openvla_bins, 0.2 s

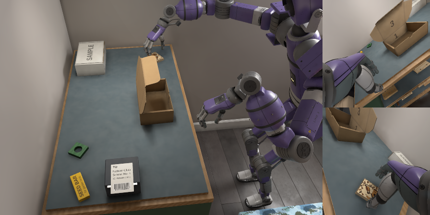R -30 -322 1583, 0 72 69, -79 43 -45, 79, tips 15 0 125, 21 94 126, 4 94 125, -12 94 122. L 189 51 1084, -4 74 68, 100 0 6, 35, tips 15 -22 125, 21 -71 125, 4 -72 125, -13 -72 121. Base. Camera 1796, 0 -72 -69

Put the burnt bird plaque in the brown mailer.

129 139 140 128 131 131 208 128 128 128 128 128 128 128 128 128 128 128 128 128 128 128 128 128 128 92 128 128 128 128 128 128 128 128 128 128 128 128 128 128 128
